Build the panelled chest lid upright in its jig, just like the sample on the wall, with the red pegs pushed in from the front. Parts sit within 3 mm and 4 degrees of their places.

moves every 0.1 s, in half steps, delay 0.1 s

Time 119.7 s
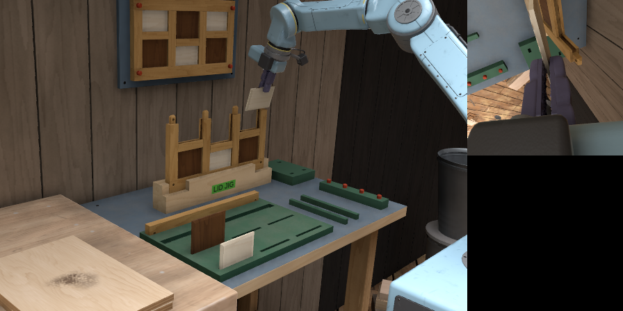C516 R520561611476594525434466567005e594513543

R482490544
R478502535
R481506521
R491504510
hold
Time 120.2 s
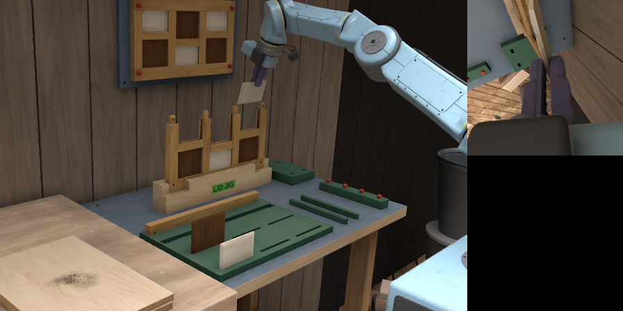C516 R515560620475593525434464566005e579529546

hold
hold
hold
R500514500498500499500
R500530500497500497500
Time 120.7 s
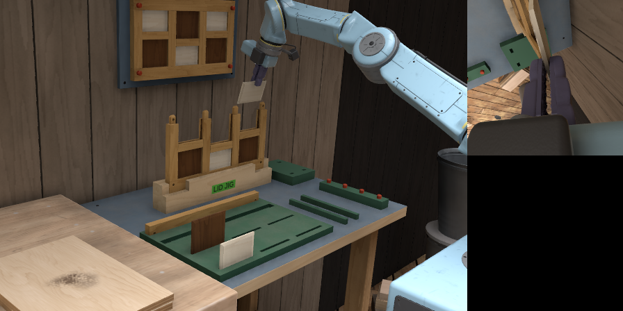C516 R515560621475593526434464566005e578530546

R500532500497500497500
R500524500497500497500
R499518502
R494520504500500500500
R491512510505500504500
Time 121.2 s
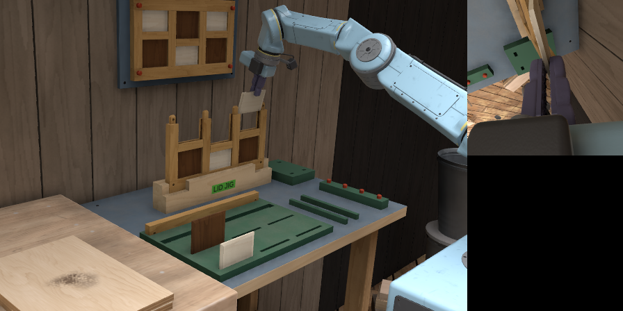C516 R515567621477595523434467567005e577534547

R484504516508500509500
R481500519510500509500
R481498519511500510500
R484498516510500509500
R486498517508500509500
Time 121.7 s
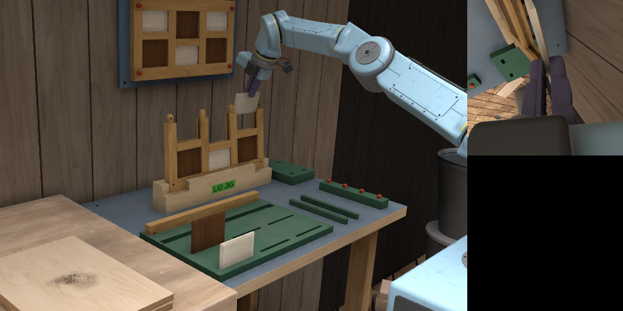C516 R511568625471591530436458565005e577535547

R484500516508500509500
R485504514508500507500
R491520510503500503500
R496540505498500499500
R499550504497500497500
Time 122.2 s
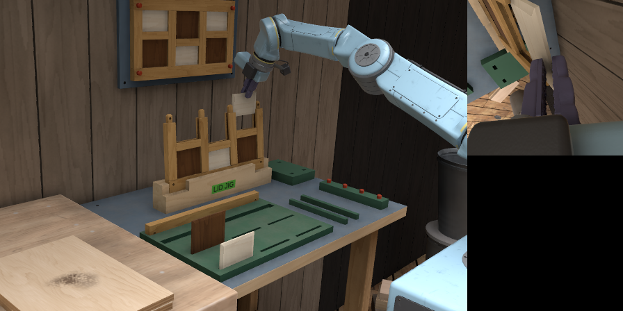C516 R509570627468589532438454564007e577537548

R500548500496500494500
R500540500496498494500
R500530500497498497500
R502516501499500497500
hold
